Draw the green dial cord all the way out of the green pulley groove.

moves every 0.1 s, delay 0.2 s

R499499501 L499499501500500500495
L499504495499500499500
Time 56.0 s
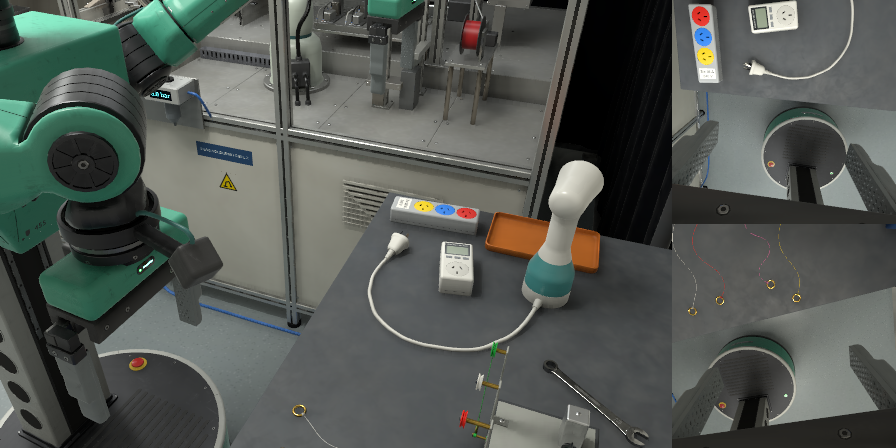C536 R460601337500600500456500410110e369560321 L523584465500600500456500410110e484543549

L499511485498500496489
L499518475497499494500
L499524467497499492490
L499528461496499491500e507502476
L499531458495500490491e506502473
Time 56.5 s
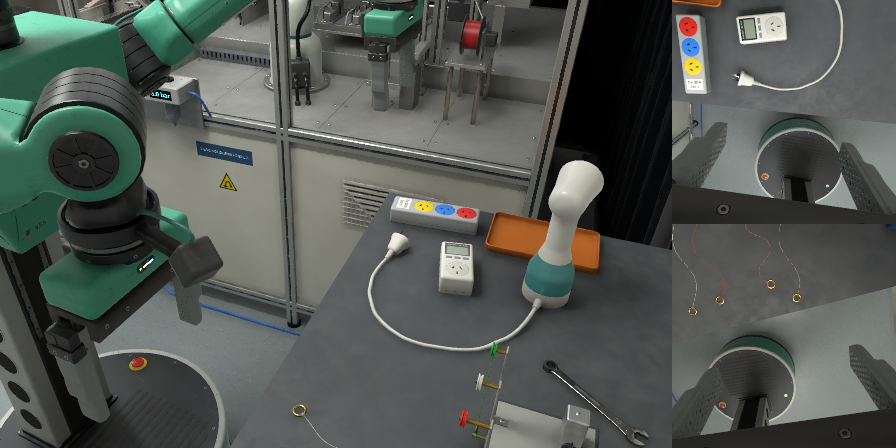C536 R460601337500600500456500410110e369560321 L523590457506600497457500410087e485543546

L499531458495500490500e507504471
L499533458495499490490e507505468
L500532457494499489500
L501532458494499489490
L502532459495499490500
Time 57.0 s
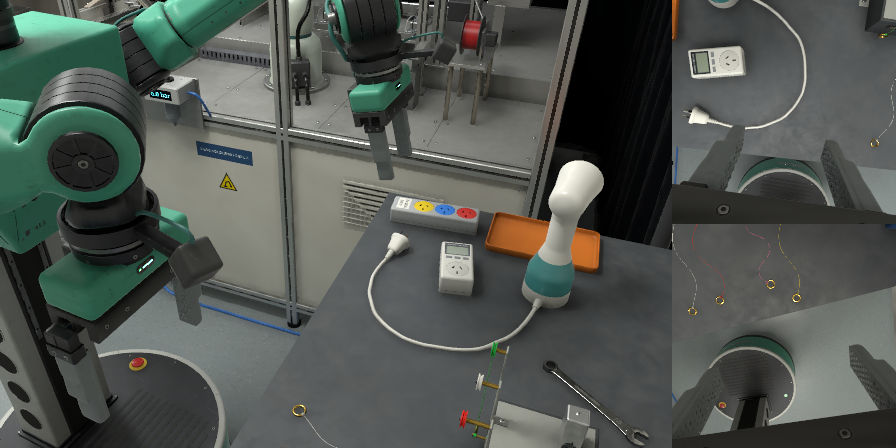C536 R460601337500600500456500410110e369560321 L523607434524596490458501409067e489544532

L502532459495499490491
L502532459495499490500
L503532459495499489490e499512456
L505533459494499489500e498514454
L505533460495499489496
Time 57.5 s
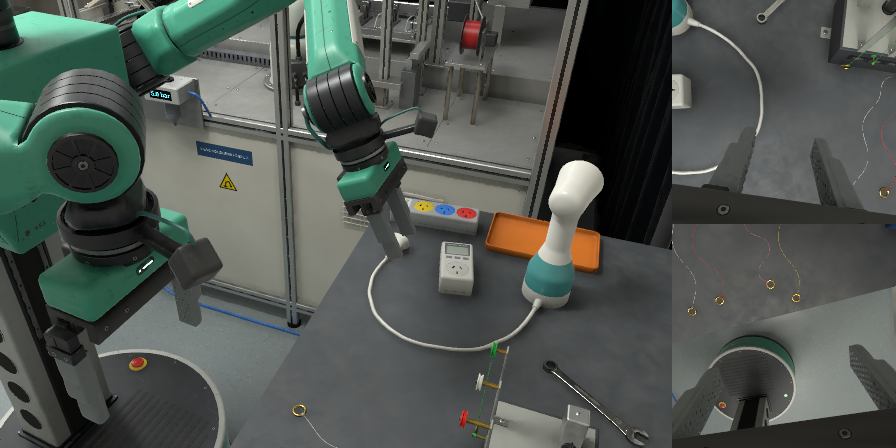C536 R460601337500600500456500410110e369560321 L525625411542589483460501408039e491549512

L507534461495499489500
L508534462495500490500
L510533465495500490500
L512530468495499490500e500541468
L513527474496499492500e502543476
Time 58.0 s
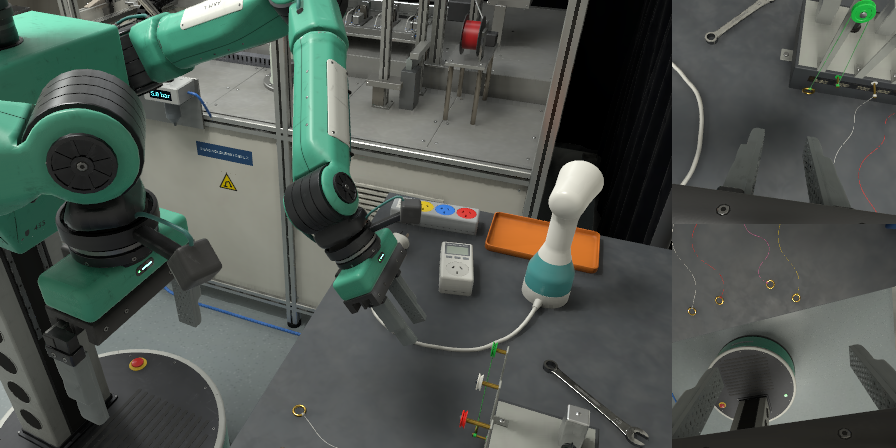C536 R460601337500600500456500410110e369560321 L528642391557579477462501408034e489559488

L513525481e499535479
L513519487498500498500
L512514492
L507508496
L503503500
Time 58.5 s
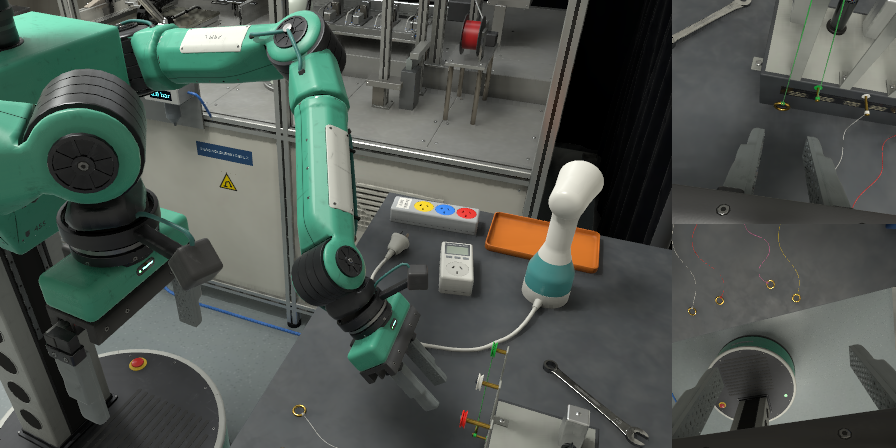C536 R460601337500600500456500410110e369560321 L536658377565571474463500407034e489577475

hold
hold
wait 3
L500497503
hold
hold
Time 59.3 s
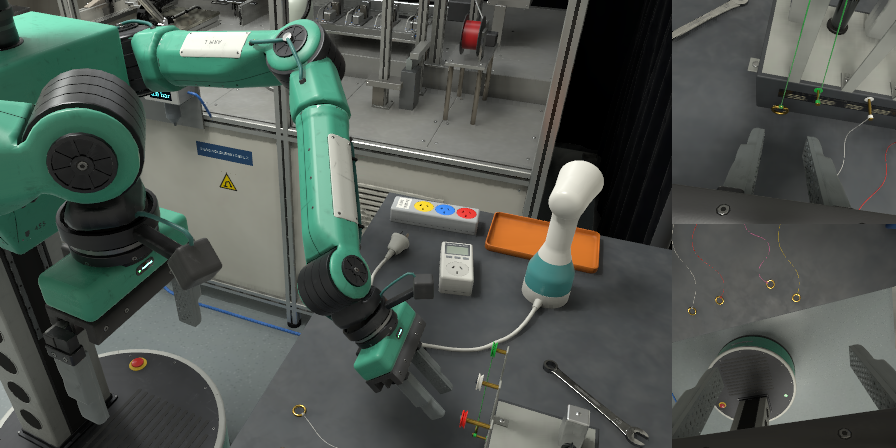C536 R460601337500600500456500410110e369560321 L537660376566571473462500407034e488579473

hold
L506505500
L512510498
L515513497e501524495
L515512497e503530497
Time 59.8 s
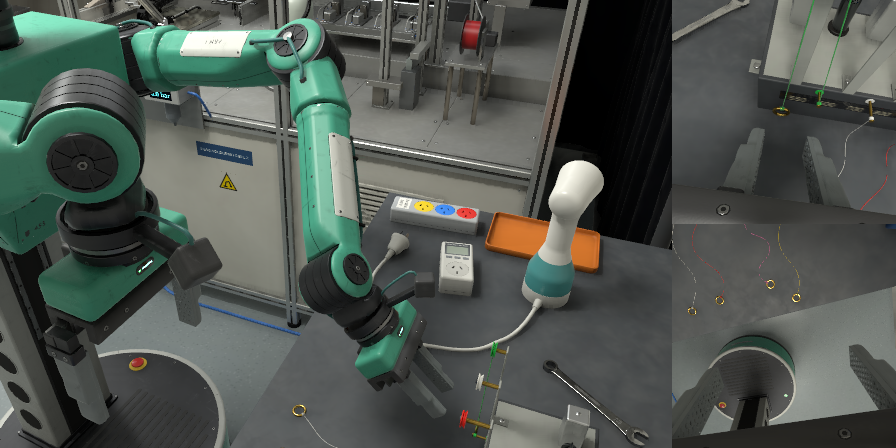C536 R460601337500600500456500410110e369560321 L538660376566571473463500407034e489580473

L514511498
L512510499
L509508498
L507507498
L505505499
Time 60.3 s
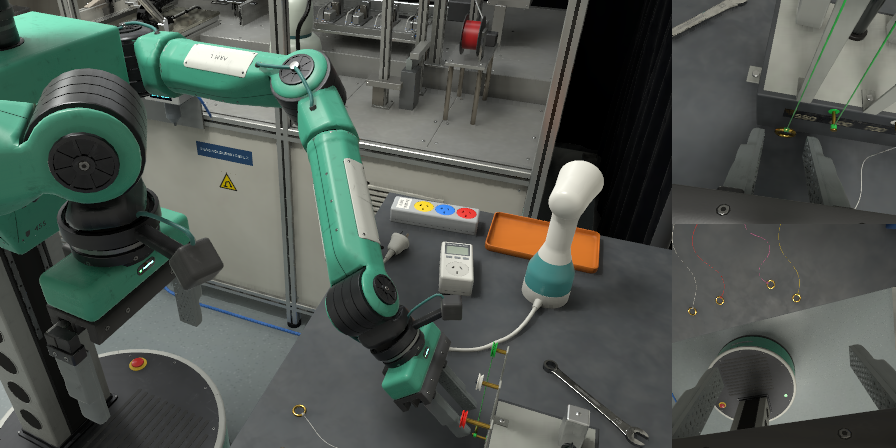C536 R460601337500600500456500410110e369560321 L546667374565571473463500407034e489591472

L504504500
L502502501
hold
hold
L500498501500500500466
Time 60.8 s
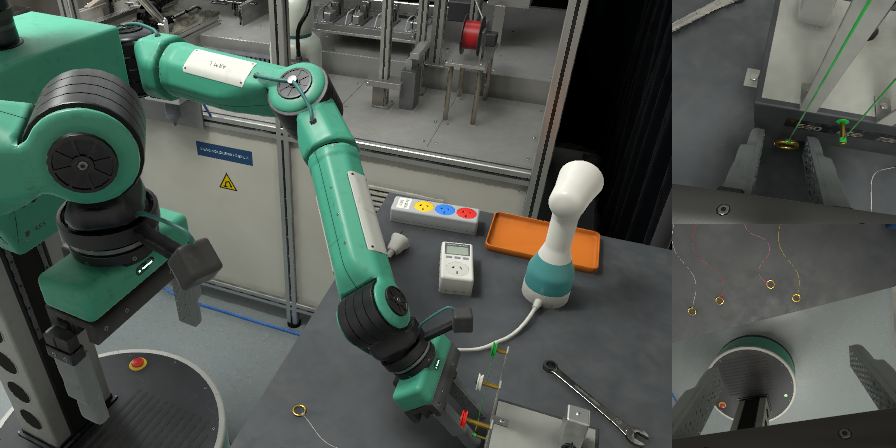C536 R460601337500600500456500410110e369560321 L549671373565571473462500407034e488595470

hold
hold
hold
hold
hold
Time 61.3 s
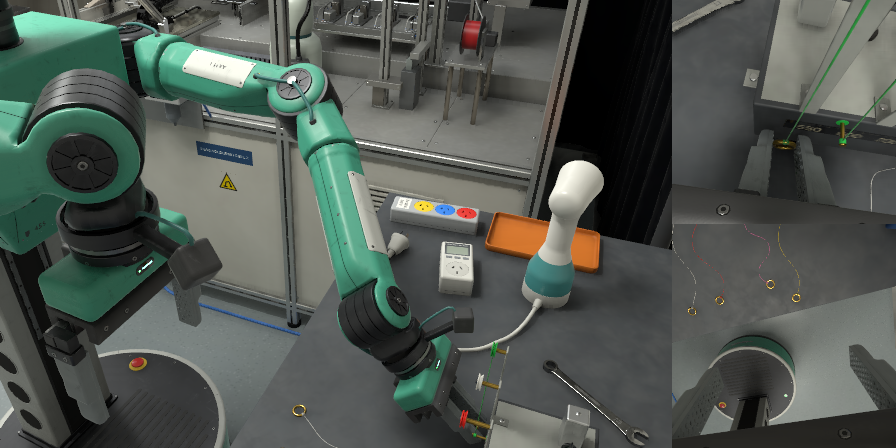C536 R460601337500600500456500410110e369560321 L550671373565571473462500407019e488595470

L493494504
L486488507
L480481510
L475476511
L473468512
L472461512
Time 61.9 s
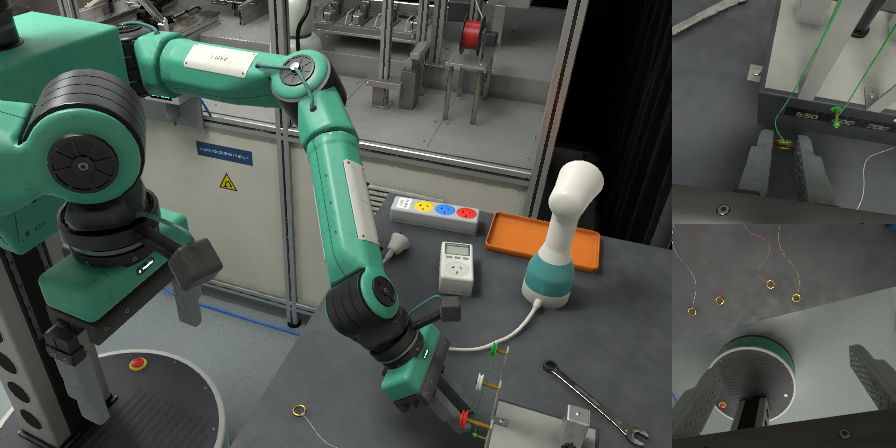C536 R460601337500600500456500410110e369560321 L544666375566571473462500407019e490589473

L475456511
L479453509
L485451505
L490450501
L493448498
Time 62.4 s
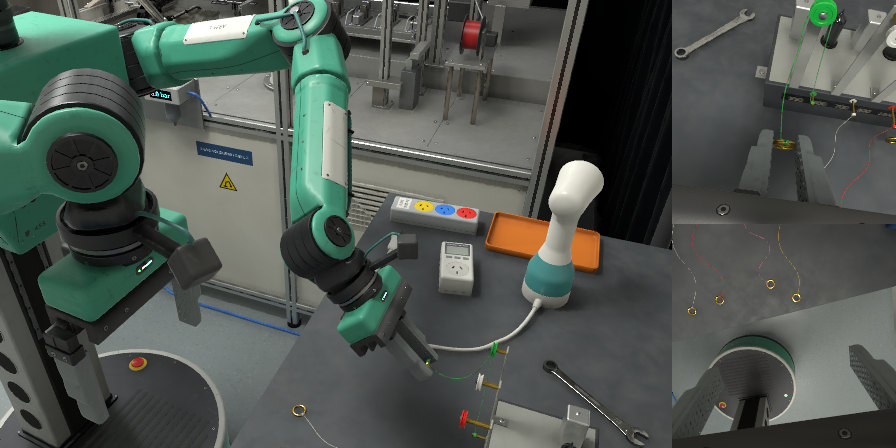C536 R460601337500600500456500410110e369560321 L531645380566571473462500407019e491571481

L496449496
L497449493
L496451491
L495456491
L495461492
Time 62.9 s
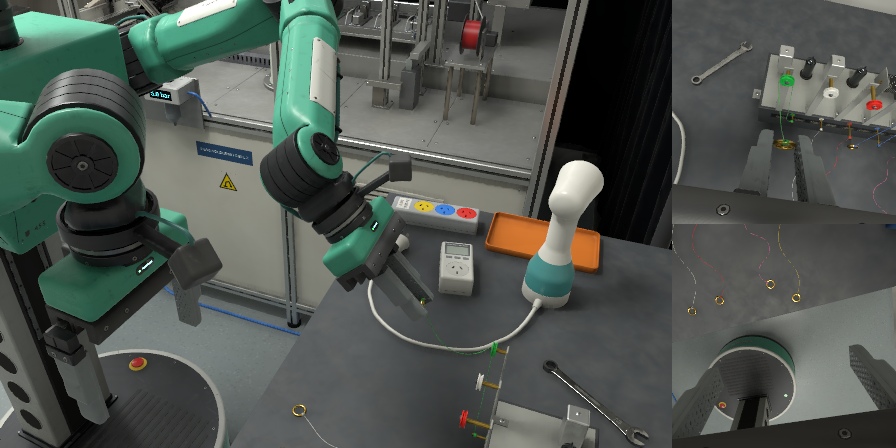C536 R460601337500600500456500410110e369560321 L527618378565571473462500407019e487558483

L497469494
L498477496
L498488498
hold
hold
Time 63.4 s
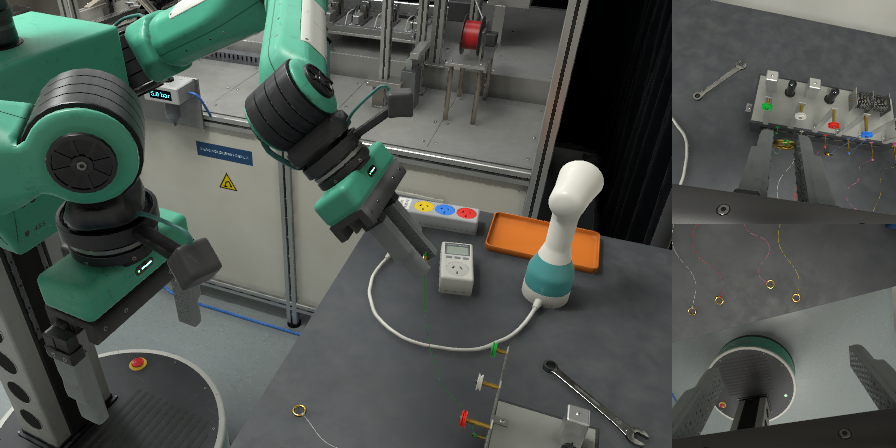C536 R460601337500600500456500410110e369560321 L525600373565571473462500407019e482552481

hold
hold
hold
hold
hold
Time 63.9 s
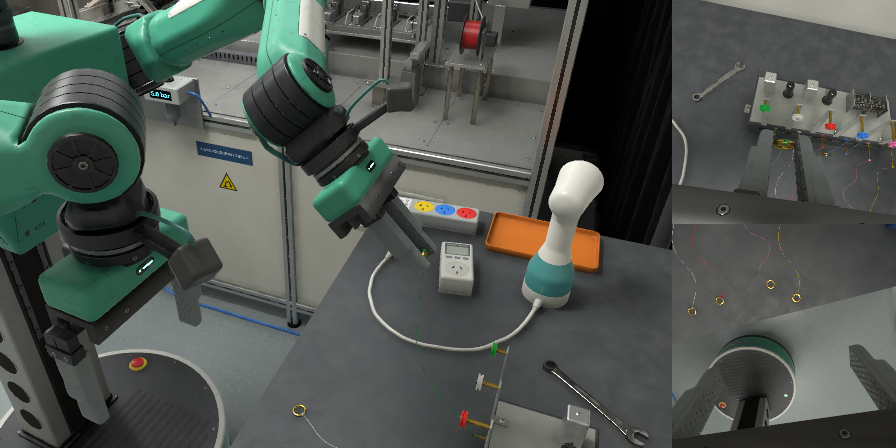C536 R460601337500600500456500410110e369560321 L525599373565571473462500407019e482552480

hold
hold
hold
hold
hold
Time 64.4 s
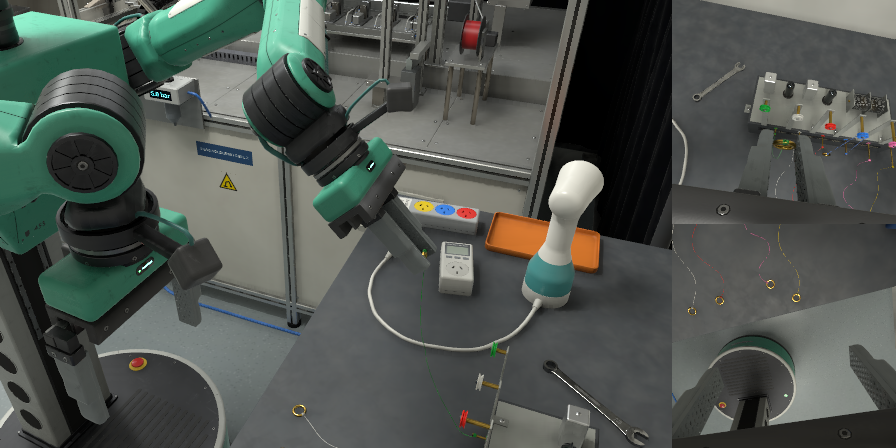C536 R460601337500600500456500410110e369560321 L525599373565571473462500407019e482552480

hold
hold
hold
hold
hold
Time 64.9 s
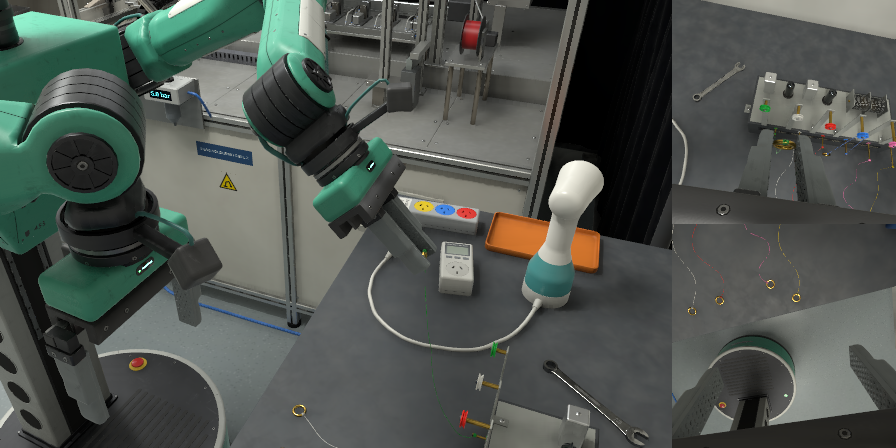C536 R460601337500600500456500410110e369560321 L525599373565571473462500407019e482552480

hold
hold
hold
hold
hold
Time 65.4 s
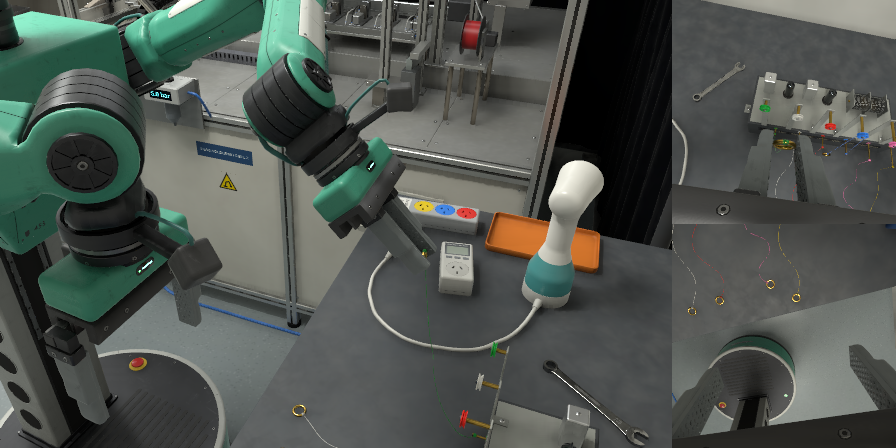C536 R460601337500600500456500410110e369560321 L525599373565571473462500407019e482552480

hold
hold
hold
hold
hold
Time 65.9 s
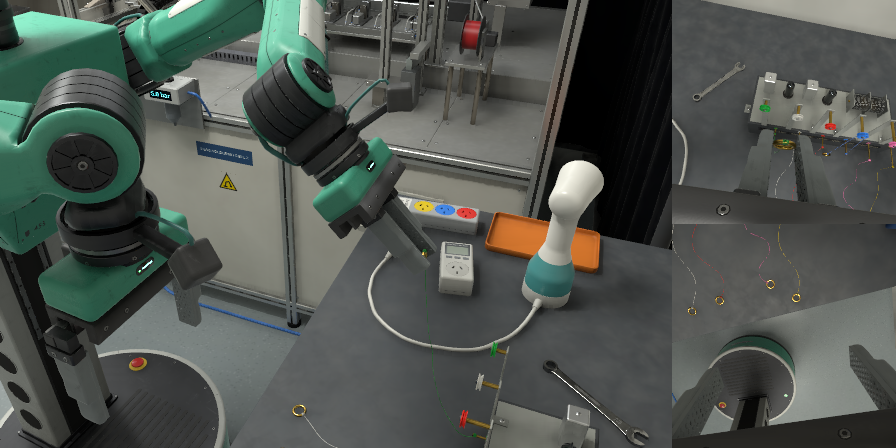C536 R460601337500600500456500410110e369560321 L525599373565571473462500407019e482552480

hold
hold
hold
hold
hold
